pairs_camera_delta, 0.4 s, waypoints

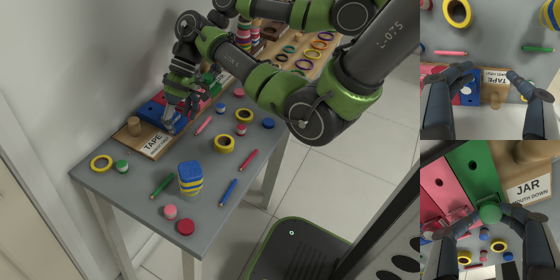R -10 -212 1049, -3 69 73, 76 -46 47, 30, tips 0 -24 145, 12 22 146, -12 22 146. L -77 -50 839, -3 69 72, -53 60 -60, 56, tips 0 37 146, 12 -36 147, -12 -36 146. Base. Camera 689, 3 -69 -72

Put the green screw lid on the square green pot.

R: position x=+0 y=-2 z=-2 rotation rx=+0.3 ry=-6.9 rz=-7.4 grip=+4 thumb thumb_x=+0 thumb_y=-2 thumb_z=+0 index index_x=+0 index_y=+3 index_z=+0 middle middle_x=+0 middle_y=+3 middle_z=+0 | L: position x=+0 y=+0 z=+0 grip=+1 thumb thumb_x=+0 thumb_y=+0 thumb_z=+0 index index_x=+0 index_y=-1 index_z=+0 middle middle_x=+0 middle_y=+0 middle_z=+0 | base forward=+0 left=+0 turn_left=+0.0
